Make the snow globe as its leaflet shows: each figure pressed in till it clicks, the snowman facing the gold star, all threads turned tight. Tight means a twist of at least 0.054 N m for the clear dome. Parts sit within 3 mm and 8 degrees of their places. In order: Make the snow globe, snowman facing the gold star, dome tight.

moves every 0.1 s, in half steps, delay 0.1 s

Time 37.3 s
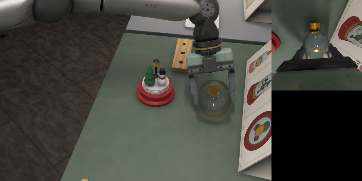C542 R548647403515587452597477489081e450582419

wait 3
R499482502
R496464501497498503500
R477442499488488519500
R459430498476476537500
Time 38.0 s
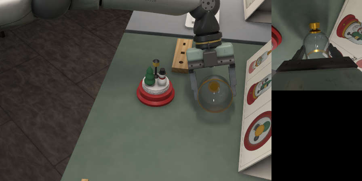C542 R547642403514586451598480492081e450579420

R452426500472468546500
R450434499470466551500
R454442501471464554500
R458450502473464555500
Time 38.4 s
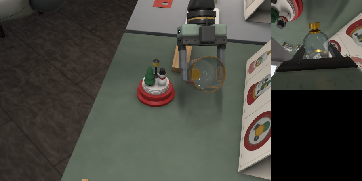C542 R536626403499576435597516517081e449575421

R463458504474466557500
R468464503476466558500
R470470501478466558500
R470472508478466558500
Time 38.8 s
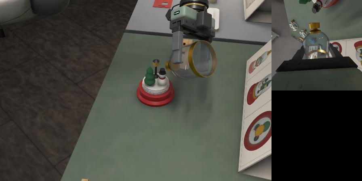C542 R529617403490560421573558535081e450577420

R477474508479466556500
R479476506479468556500e477518535
R481478509477466556500
R483482509476466558500
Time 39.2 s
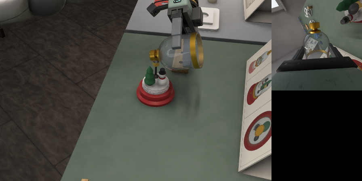C542 R524612405490541409531588536081e446580425

R484482512477466556500
R488486511477466556500
R490488514477466556500
R492490514477464556500
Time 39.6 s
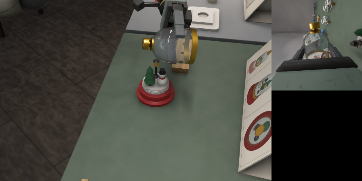C542 R520608408503520402476595518081e433582439

R491492516477464556500
R492496519475464555500
R493500517474464553500e430502546
R492502519472464550500
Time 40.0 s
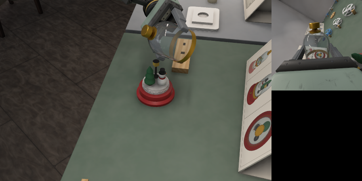C542 R519607411522508403441580493081e422581448

R492504519470462550500
R492510519470462550500
R488516517467460546500
R488522519466458544500
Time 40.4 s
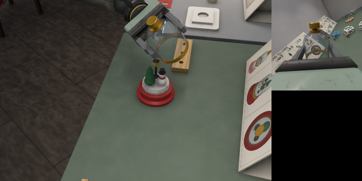C542 R517609415548500412423548457081e405580456

R486528519464458541500
R487528517466458538500
R487524515474466530500
R490518512481476521500
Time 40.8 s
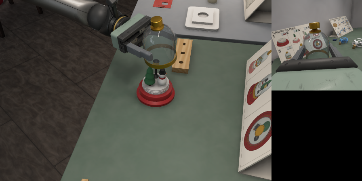C542 R514614418574498433433509426081e388582461

R496510505490488512500
hold
R500500500500500500500
hold
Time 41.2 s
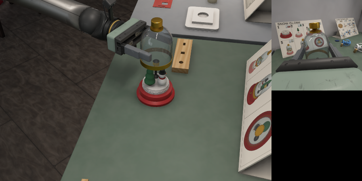C542 R513616419579500439439499421081e383583462

R500500500
R501506498
R502516499
R502534499
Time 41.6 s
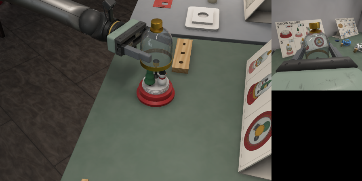C542 R513617419579499439439499421081e383584462

R500548500e503538497
R500556500e506544495
R499554502e506536495
R500542500e507524496
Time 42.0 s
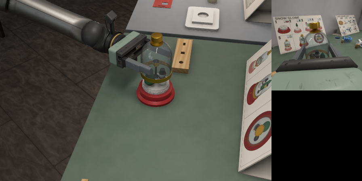C542 R514628419579499439439499421081e384591461

R500526500501500502500e505514497
R501512498e502508499
Re500502500
hold
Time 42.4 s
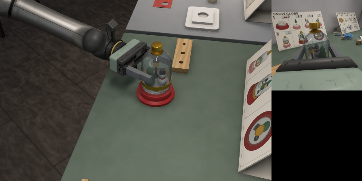C542 R514633419579500439439499421081e385595461

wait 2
R500500500501500498500
R499502502
R499504502
R500506500
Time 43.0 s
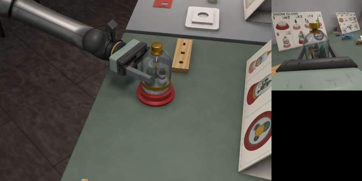C542 R513633419579500439439500421081e385596461

R501508498
R500508500
R500508500
R500506500
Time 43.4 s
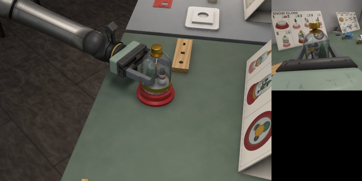C542 R513635419579500439439500421081e385597461

hold
R500500500
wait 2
R500500500500500500519
hold
